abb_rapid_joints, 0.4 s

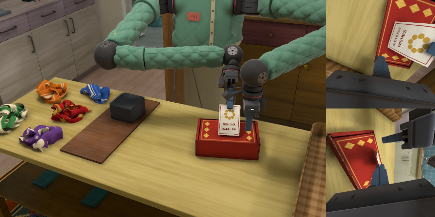R joints 80 14 -89 112 -150 95 1, 736 171 165, 77 4 -64, 64 4 77, 0. L joints 98 45 -104 98 -86 80 -35, 821 240 137, 0 0 -100, -100 -5 0, 0. Torso joints 598. Base. Camera 1838 184 825, -83 -20 -52, -21 98 -4
T_ROB_R: MoveAbsJ [79.9,14.2,-89.4,112.0,-150.5,94.7,1.3], vmax, fine, tool0;
T_ROB_R: g_MoveTo 0.3;
T_ROB_L: MoveAbsJ [97.8,45.2,-104.4,97.9,-86.3,80.1,-35.2], vmax, fine, tool0;
T_ROB_L: g_MoveTo 0.0;
Set_torso [598.3];
Set_base [0.0,0.0,0.0];

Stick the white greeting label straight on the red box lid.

T_ROB_R: MoveAbsJ [78.2,14.6,-90.8,112.5,-152.7,94.4,3.0], vmax, fine, tool0;
T_ROB_R: g_MoveTo 3.9;
T_ROB_L: MoveAbsJ [97.3,44.0,-104.3,98.3,-86.7,79.8,-33.6], vmax, fine, tool0;
T_ROB_L: g_MoveTo 4.3;
